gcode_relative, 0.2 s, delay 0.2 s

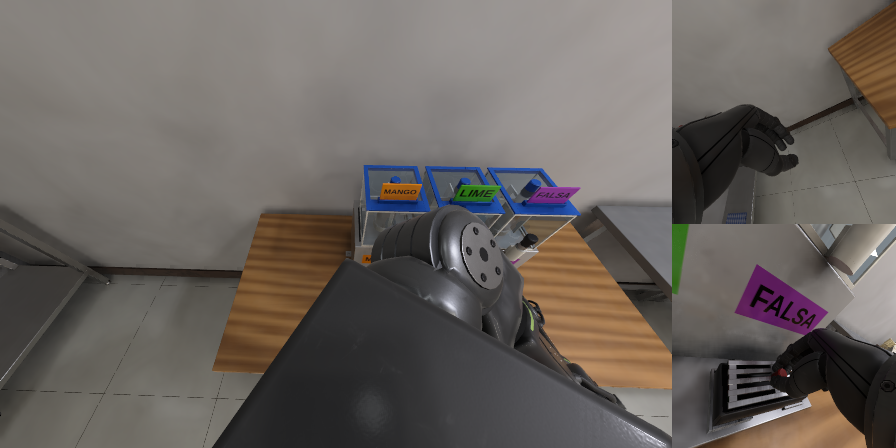R -175 -593 51, 11 -28 -95, -13 -96 27, 5, tips 14 30 104, 20 46 105, 5 49 105, -9 36 47, -18 36 42. L 522 248 315, 0 0 -100, -76 64 0, 13, tips 13 -27 104, 20 -52 105, 5 -52 105, -8 -34 55, -18 -32 50. Base. Head -57 52. Camera 91 -64 769, 33 -52 -78, -84 -54 0

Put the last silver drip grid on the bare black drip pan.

T1 G91 G1 X2.3 Y1.5 Z-0.6 A0.5 B-0.3 C0.0 S0.0
T2 G91 G1 X0.0 Y0.0 Z0.0 A0.0 B0.0 C0.0 S12.4
